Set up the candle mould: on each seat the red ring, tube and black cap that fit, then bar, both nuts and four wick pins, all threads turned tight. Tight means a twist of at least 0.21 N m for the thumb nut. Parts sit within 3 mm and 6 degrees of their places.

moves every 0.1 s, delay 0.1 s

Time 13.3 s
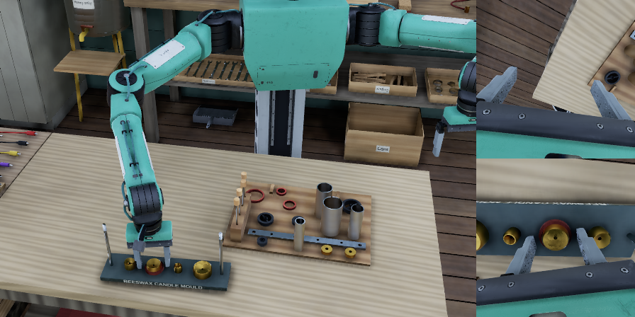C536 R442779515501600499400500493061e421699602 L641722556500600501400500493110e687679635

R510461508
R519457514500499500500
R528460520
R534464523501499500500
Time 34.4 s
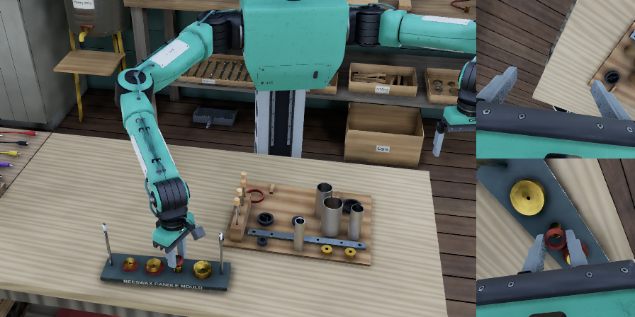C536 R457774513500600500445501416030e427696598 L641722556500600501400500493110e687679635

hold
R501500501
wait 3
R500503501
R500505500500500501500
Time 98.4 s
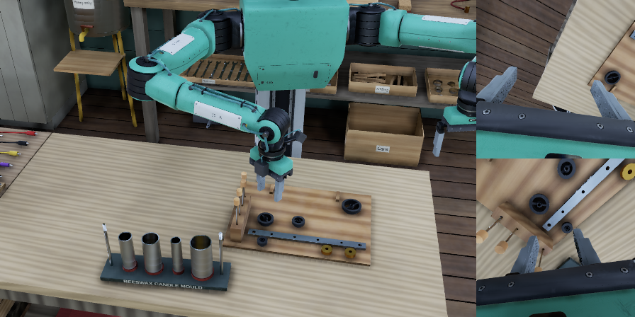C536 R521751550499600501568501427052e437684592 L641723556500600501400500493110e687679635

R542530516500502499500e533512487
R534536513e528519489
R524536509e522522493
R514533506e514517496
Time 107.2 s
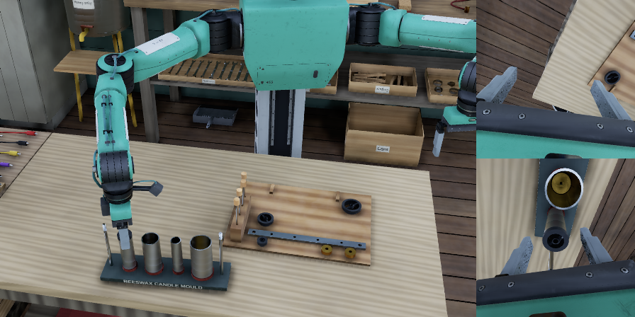C536 R426756517498600501521501402071e414689608 L641722556500600501400500493110e687679635

R516481506
R531481512
R544485517e497489504
R551489520500500499500
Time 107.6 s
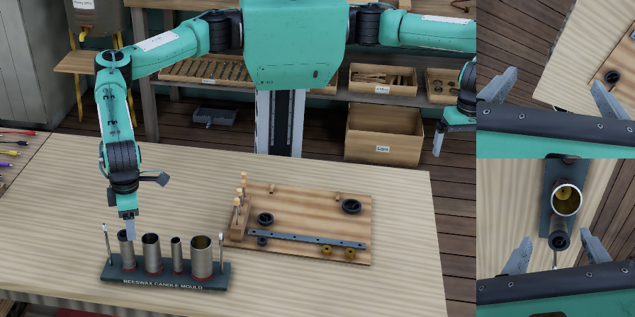C536 R432749519498600501521501402071e412687609 L641722556500600501400500493110e687679635

R554492521
R554495521
R555497520e509495492
R555498520e510495492
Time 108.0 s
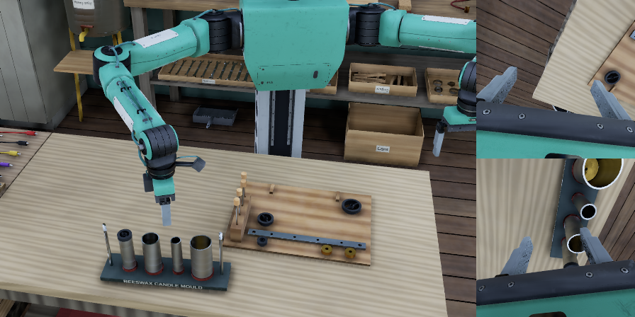C536 R454746527498600500521501402071e412684609 L641722556500600501400500493110e687679635

R555499521e513496489
R554501521e515497488
R555501521
R554501521
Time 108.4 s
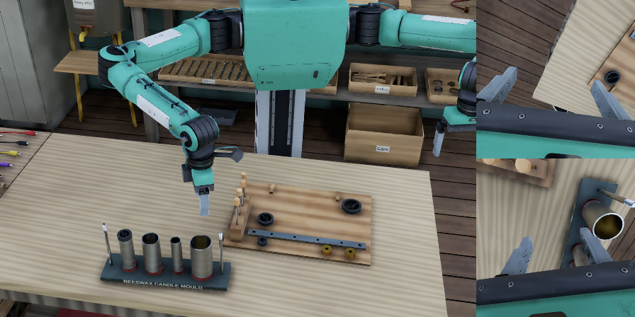C536 R476745535498600500521501402071e417682605 L641722556500600501400500493110e687679635

R555501521
R554503521e525499483
R554504521e527499483
R554505520500500499500e531499482
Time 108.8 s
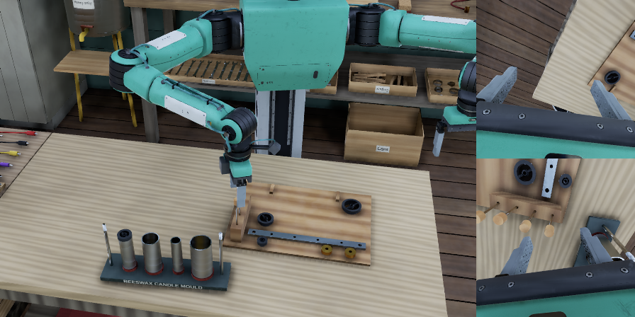C536 R499746543498600501521501402071e426682599 L641722556500600501400500493110e687679635

R555506520e534500482
R554506521
R553507521
R553508520
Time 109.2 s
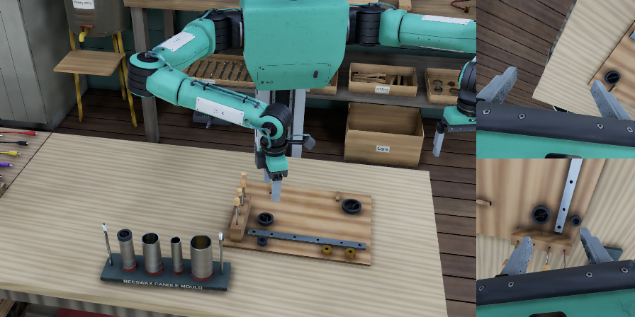C536 R522748552499600501521501402071e440681591 L641723556500600501400500493110e687679635

R554509520e541505486
R553511520e543503488
R553513520
R552514520
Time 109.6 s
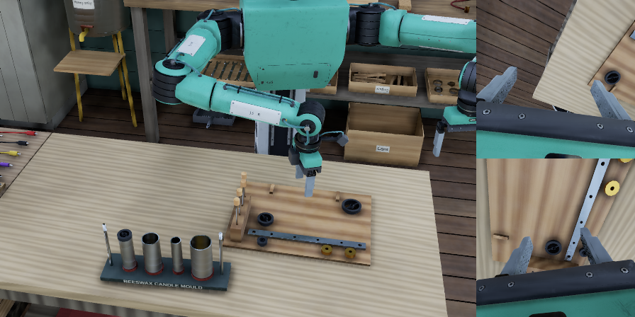C536 R545752560499600501521501402071e457683586 L641723556500600501400500493110e687679635

R552517520500500499500
R550520519e546511496
R545525518
R539527515
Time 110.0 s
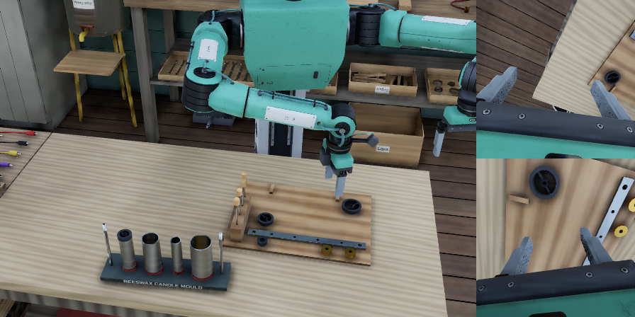C536 R566759568499600501521501402071e477688583 L641722556500600501400500493110e687679635

R528529511
R518527507
R508522504
R502516502
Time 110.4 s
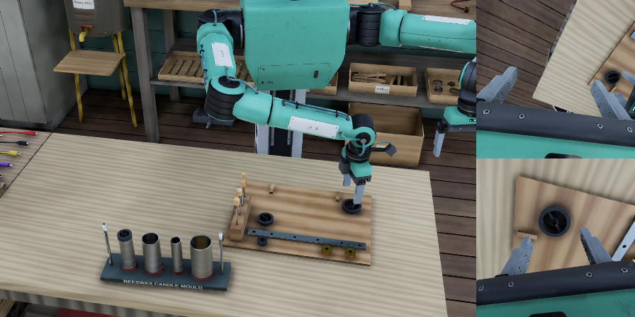C536 R579771572499600501520501402071e490695583 L641723556500600501400500493110e687679635

R499508500
hold
hold
R499503501
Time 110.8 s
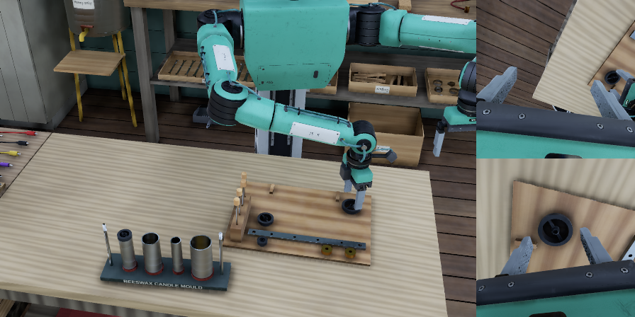C536 R580775573500600501521501402071e491698583 L641723556500600501400500493110e687679635

R499508501500500499500
R499513501
R499515501e500507501
R499512501e501505501
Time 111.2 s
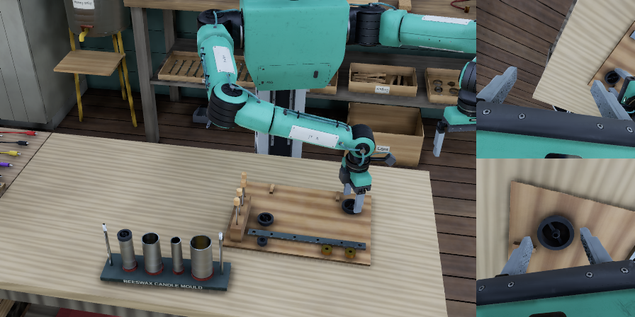C536 R580779573500600501521501402071e491700584 L641723556500600501400500493110e687679635

R500509501e501503501
hold
R499502501
hold
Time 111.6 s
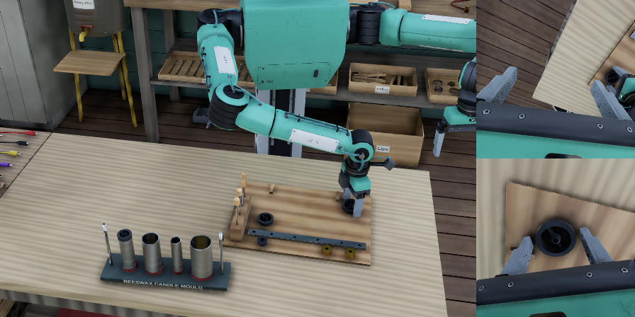C536 R580782573500600501521501402071e491701584 L641723556500600501400500493110e687679635

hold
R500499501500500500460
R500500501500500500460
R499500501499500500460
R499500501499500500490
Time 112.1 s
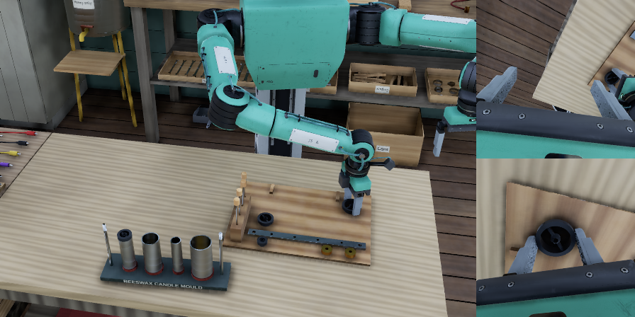C536 R580782573500600501521501402056e492701584 L641723556500600501400500493110e687679635

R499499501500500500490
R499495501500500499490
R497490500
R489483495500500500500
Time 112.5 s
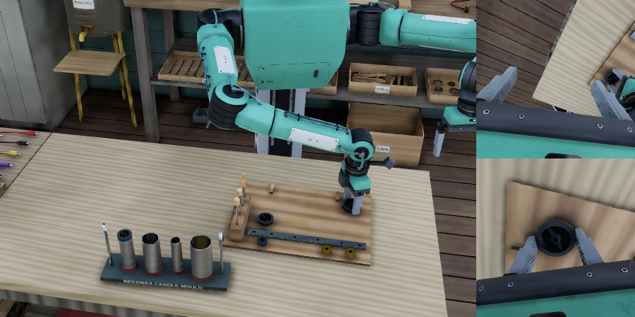C536 R580781573501600500521500402056e491701584 L641723555500600501400500493110e687679635

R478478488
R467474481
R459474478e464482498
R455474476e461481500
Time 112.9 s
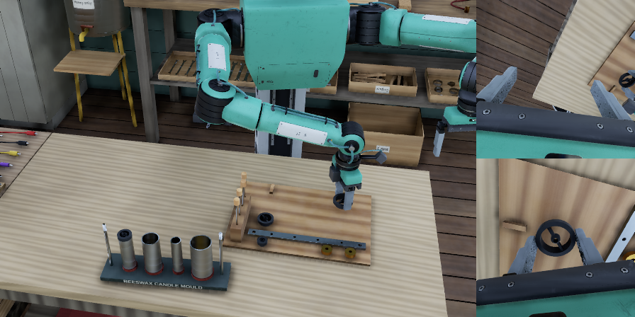C536 R570772567501600501521500402056e483696583 L641723556500600501400500493110e687679635

R454475475
R454476475
R454478475
R454478474e468487506
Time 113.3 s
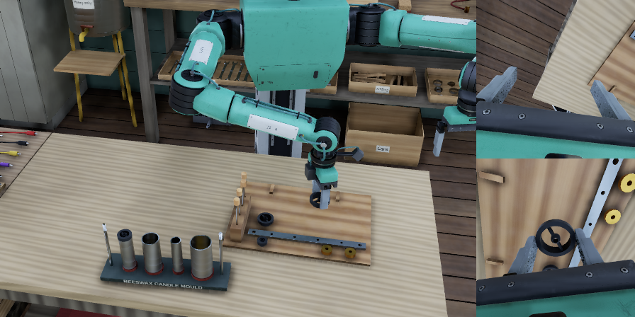C536 R551762556501600501521500402056e466690584 L641722556500600501400500493110e687679635

R454480474500500501500
R453480474
R453481475
R453481474e473491510
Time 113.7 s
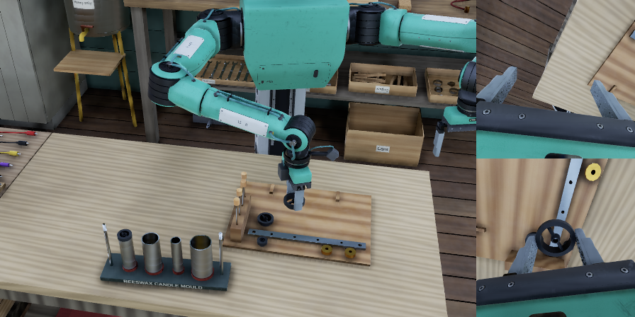C536 R532753545500600501521501402056e452685587 L641723556500600501400500493110e687679636

R452483474e477491509
R452483473
R452484473
R452486474
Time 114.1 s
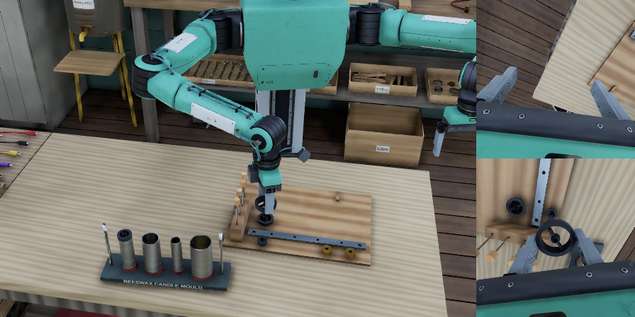C536 R512746534500600501521501402056e441682591 L641722556500600501400500493110e687679635

R452487474e486496507
R452489473e490496505
R452491472e493498504
R452497473e496503501
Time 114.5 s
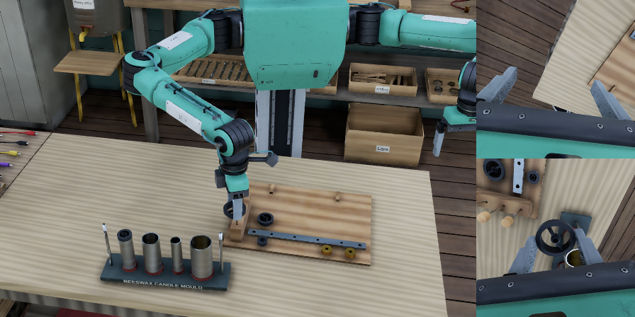C536 R492741522500600501521501402056e435681594 L641722556500600501400500493110e687679635

R454502475e498505500
R464512481e500507499
R475520486499500501500
R487520493
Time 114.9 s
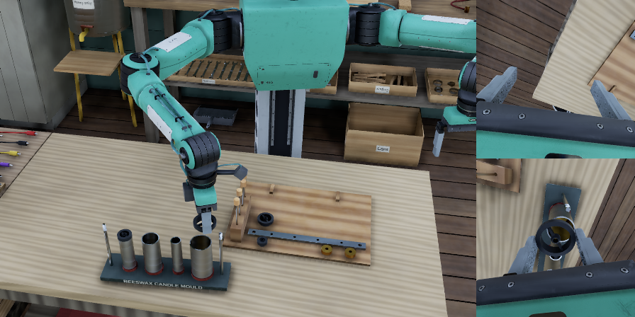C536 R475744512500600501521501402056e433682595 L641723556500600501400500493110e687679635

R496516498
R500511501
R500507501
R500504501
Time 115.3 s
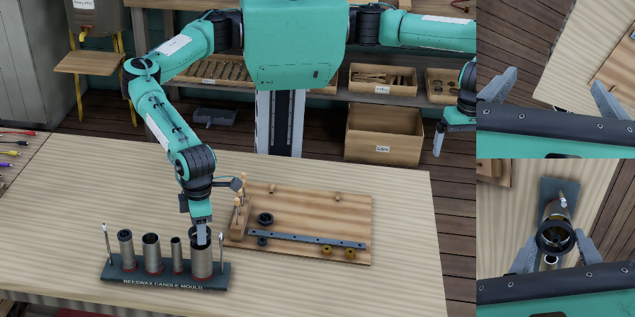C536 R473750511499600501521501402056e433686594 L641722556500600501400500493110e687679635

hold
hold
hold
R500502501
R501505500501500499500
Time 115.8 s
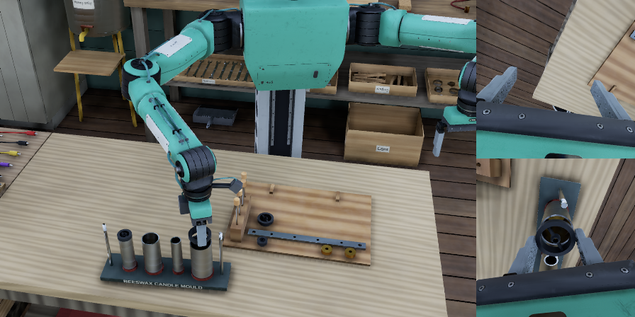C536 R473751511499600500521501402056e433686594 L641722556500600501400500493110e687679635

R501506500
R501505500
R500505501
R500505501
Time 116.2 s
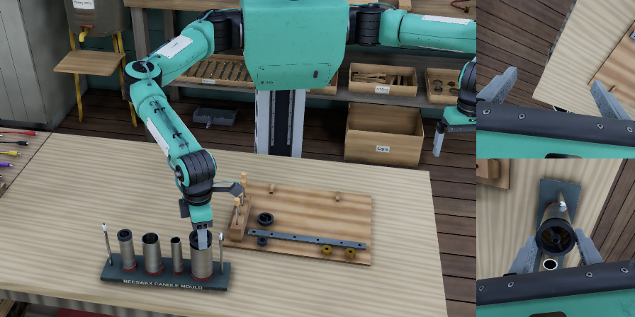C536 R474753510500600502521501402056e434688594 L641723555500600501400500493110e687679635

R499505501
R500504501
R500504501
R500504501
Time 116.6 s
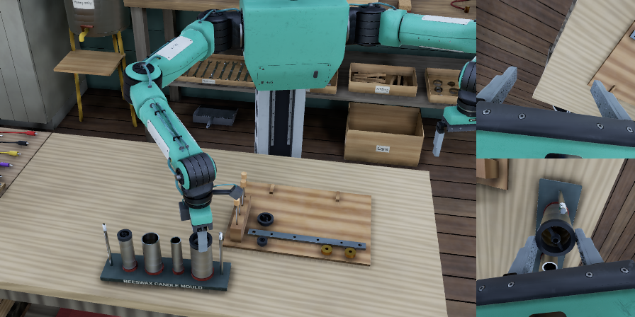C536 R474755510500600501521501402056e434689594 L641723556500600501400500493110e687679635

hold
hold
R499502501500500500513
hold
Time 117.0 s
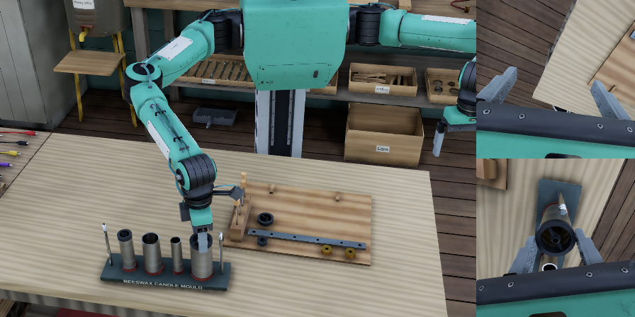C536 R474756510500600501521501402058e434689594 L641722556500600501400500493110e687679635

hold
hold
R500498502
R500492501
R501484502500499500500
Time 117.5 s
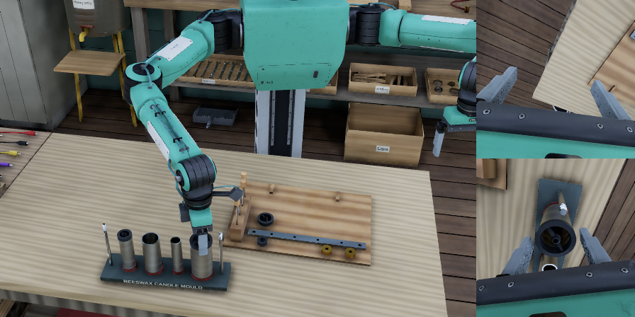C536 R473756511500600501521501402069e434690594 L641723556500600501400500493110e687679635

R507475506500496500500e500487500
R514470510500491500500e499484502
R521474515500486500500e499485502
R526483519500483500500
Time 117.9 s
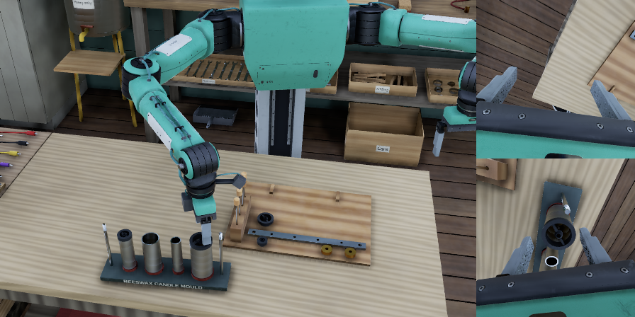C536 R476747512500600501527501404069e434685594 L641722556500600501400500493110e687679635

R529491521500481499500
R529496521500480499500
R529500521500480500500
R530502520500481500500
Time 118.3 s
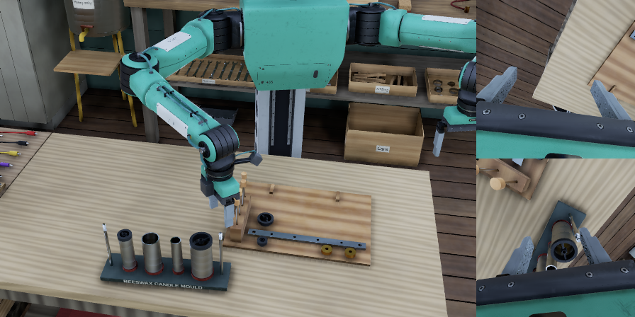C536 R488742520500600501551501414069e433682595 L641722556500600501400500493110e687679635

R530505520500481500500e506500497
R529507521500480500500e506500497
R529510521500480500500e508502496
R529514520500481499500e509506495
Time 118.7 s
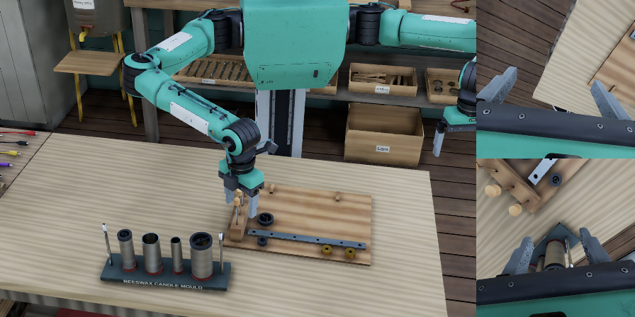C536 R500744528500600501573501432069e435682594 L641722555500600501400500493110e687679635

R528523519501482499500
R525531518500483499500
R516538512500490500500
R506539505500496500500
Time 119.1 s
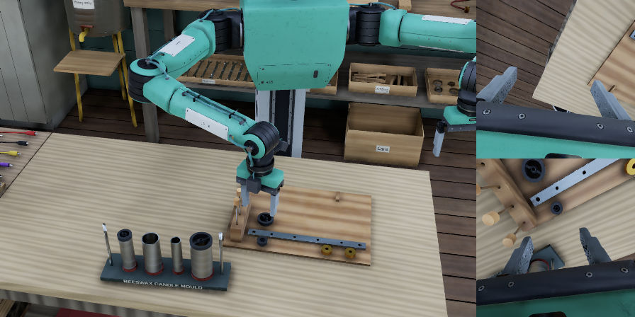C536 R512753536500600501589500454069e438686592 L641722556500600501400500493110e687679635

R500537501e503516499
R499532500
R499526500
R499522501
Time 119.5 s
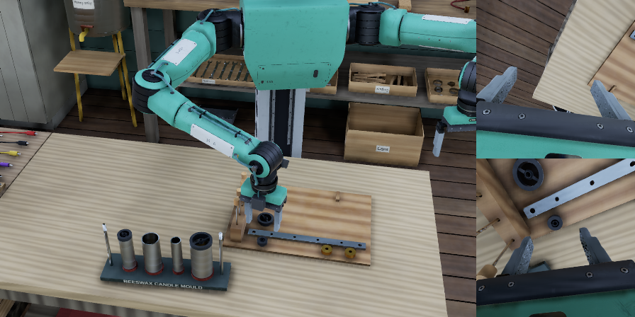C536 R513768537500600501590500457069e440693591 L641722555500600501400500493110e687679635

R499515501
R500510501
R500505501
hold
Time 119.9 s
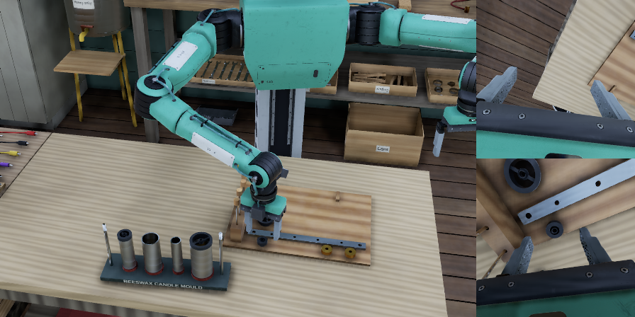C536 R513775537500600501590500457069e441697591 L641723556500600501400500493110e687679636

hold
R499501501500500500474
R499504501
R499507501
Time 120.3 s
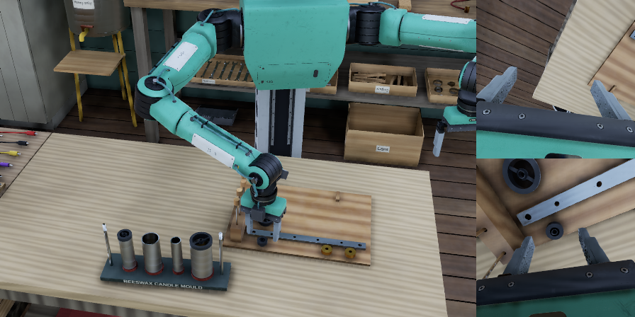C536 R513776537500600501590500457055e441698591 L641722556500600501400500493110e687679636

R499508502
R499510502
R499511501499501500500
R499510501
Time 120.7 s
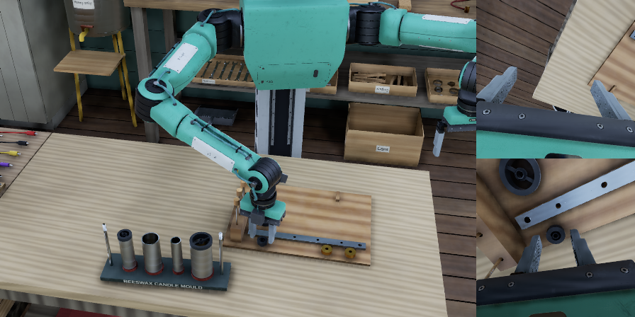C536 R513780537500600501590500457043e441700591 L641722556500600501400500493110e687679635

R500507501
hold
hold
hold
